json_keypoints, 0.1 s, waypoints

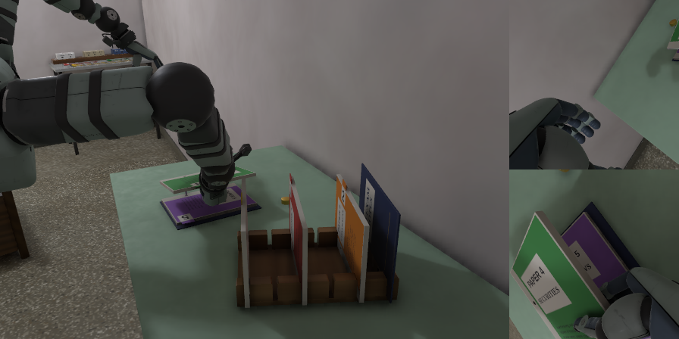R 491 6 79, 7 100 -5, 16 -6 -99, 3, tips 12 30 105, 17 47 105, 3 45 105, -10 43 102. L 466 401 278, -1 1 -100, -96 26 1, 50, tips 13 -8 105, 18 -70 105, 3 -71 105, -10 -71 102. Base. Camera 171 -893 488, 41 83 -37, 89 -46 -4
{"right": {"points": [482.7, -113.4, 85.2, 489.6, 6.8, 90.6, 493.1, 5.5, 68.2], "thumb": [12.4, 30.3, 105.2], "index": [17.1, 46.6, 105.5], "middle": [2.7, 44.8, 105.3], "ring": [-9.9, 43.4, 102.0]}, "left": {"points": [467.2, 400.7, 397.7, 432.5, 410.5, 278.1, 499.8, 392.2, 277.4], "thumb": [12.5, -8.1, 104.6], "index": [17.6, -70.3, 105.2], "middle": [3.4, -70.5, 105.4], "ring": [-10.4, -71.0, 102.2]}, "base": [0.0, 0.0, 0.000]}

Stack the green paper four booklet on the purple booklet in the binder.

{"right": {"points": [482.2, -113.4, 81.4, 489.3, 6.7, 84.8, 492.4, 5.4, 65.1], "thumb": [10.1, 48.3, 98.3], "index": [17.0, 37.9, 101.9], "middle": [3.4, 38.6, 102.4], "ring": [-10.1, 43.0, 101.7]}, "left": {"points": [467.2, 400.5, 397.8, 432.5, 410.3, 278.2, 499.8, 392.0, 277.5], "thumb": [12.6, -7.8, 104.6], "index": [17.6, -70.4, 105.2], "middle": [3.5, -71.5, 105.3], "ring": [-10.4, -70.9, 102.1]}, "base": [-0.6, 0.3, 0.000]}
